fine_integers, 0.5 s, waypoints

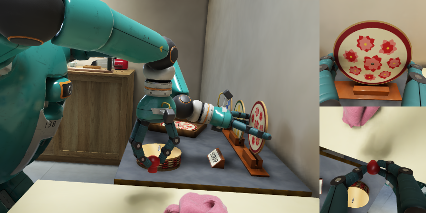R 457 -230 85, 0 0 -100, -90 -44 0, 20, tips 0 -20 144, 12 18 146, -12 18 146. L 749 -1 115, 98 3 -21, 3 -100 -1, 126, tips 0 84 140, 12 -85 140, -12 -84 140. Base. Camera 486 -883 338, -3 98 -20, 100 5 6
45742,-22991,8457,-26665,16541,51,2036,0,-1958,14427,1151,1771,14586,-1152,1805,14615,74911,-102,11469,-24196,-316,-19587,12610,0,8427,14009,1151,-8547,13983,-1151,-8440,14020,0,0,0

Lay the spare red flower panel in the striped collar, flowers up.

45743,-22992,8456,-26667,16541,52,541,0,968,12895,1151,-717,13394,-1151,-787,13419,74210,-70,11736,-24533,-492,-19163,12610,0,7579,14408,1152,-7855,14313,-1151,-7878,14300,-22,-1,-1
